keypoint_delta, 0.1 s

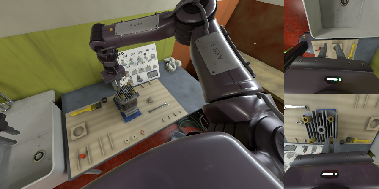R -141 452 405, -1 100 1, -82 0 -57, 12. L -516 446 126, 0 100 0, -36 0 93, 30. Base. Head -28 52. Camera 1498, 0 79 61, 100 0 0

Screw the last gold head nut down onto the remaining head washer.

R501502499493499485507499517 L500500500 B500500500
